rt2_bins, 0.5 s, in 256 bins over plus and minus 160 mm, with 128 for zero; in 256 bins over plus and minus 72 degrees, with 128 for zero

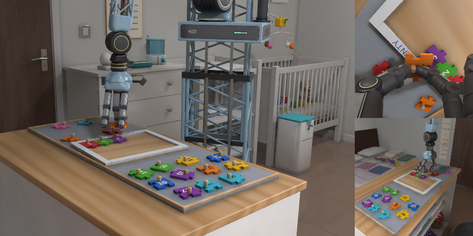R 519 -234 94, 0 0 -100, 98 19 0, 6, tips 0 -17 176, 30 103 174, 0 13 178, -30 103 174. Base. Camera 1973 451 480, -93 -29 -24, -30 95 1

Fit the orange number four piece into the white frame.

0 125 152 113 127 128 196 255 128 128 128 128 128 128 128 128 128 128 128 128 128 128 128
